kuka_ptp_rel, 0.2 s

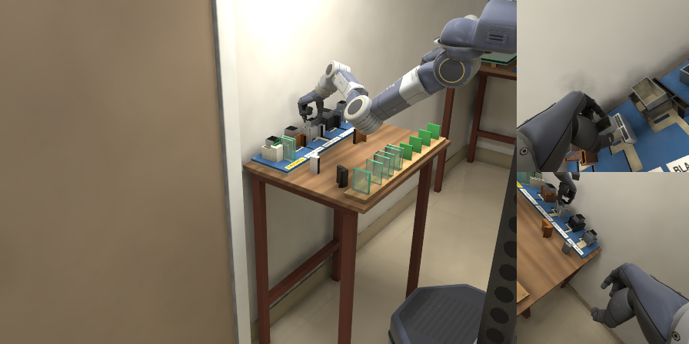R joints 100 88 -99 120 80 -46 7, 388 -339 179, -1 1 -100, 97 25 0, 25, tips 15 19 124, 15 75 126, 7 43 74, -10 40 66, -21 39 59. L joints 9 55 -59 60 19 -67 44, 656 59 79, 0 2 -100, -100 -2 0, 20, tips 15 -23 125, 15 -71 126, 7 -44 69, -10 -40 60, -22 -40 55. Torso joints 647. Base. Camera -464 1627 880, 59 -66 -46, -76 -65 -3

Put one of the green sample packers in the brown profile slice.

R: GRIP(25.2)
L: PTP_REL {A1 0.38, A2 0.55, A3 0.42, A4 1.73, A5 0.33, A6 -1.94, A7 -0.25}
L: GRIP(20.1)
L: SET_middle({middle_x 0.0, middle_y 0.9, middle_z 2.8})
L: SET_little({little_x 0.5, little_y 1.0, little_z 2.1})
